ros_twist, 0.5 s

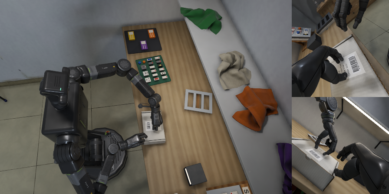R 401 -97 928, 64 19 -74, 71 21 67, 31, tips 15 24 124, 24 70 126, 6 70 125, -10 41 66, -21 39 60. L 496 3 893, 1 0 -100, -6 100 0, 37, tips 15 -21 125, 24 -73 125, 6 -73 125, -10 -40 66, -21 -39 59. Base. Camera 336 -469 2234, 9 46 -88, 99 -12 3

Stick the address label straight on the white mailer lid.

right_twist: {linear: {x: -0.001, y: 0.000, z: 0.001}, angular: {x: -0.01, y: 0.00, z: 0.00}}
right_gripper: {position: 0.031}
right_thumb: {thumb_x: 0.000, thumb_y: 0.000, thumb_z: 0.000}
right_index: {index_x: 0.000, index_y: 0.000, index_z: 0.000}
right_middle: {middle_x: 0.000, middle_y: 0.000, middle_z: 0.000}
right_ring: {ring_x: 0.000, ring_y: 0.000, ring_z: 0.000}
right_little: {little_x: 0.000, little_y: 0.000, little_z: 0.000}
left_twist: {linear: {x: -0.001, y: 0.000, z: -0.014}, angular: {x: 0.00, y: 0.00, z: 0.00}}
left_gripper: {position: 0.037}
left_thumb: {thumb_x: 0.000, thumb_y: 0.000, thumb_z: 0.000}
left_index: {index_x: 0.000, index_y: 0.000, index_z: 0.000}
left_middle: {middle_x: 0.000, middle_y: 0.000, middle_z: 0.000}
left_ring: {ring_x: 0.000, ring_y: 0.000, ring_z: 0.000}
left_little: {little_x: 0.000, little_y: 0.000, little_z: 0.000}
cmd_vel: {linear: {x: 0.000, y: 0.000}, angular: {z: 0.000}}
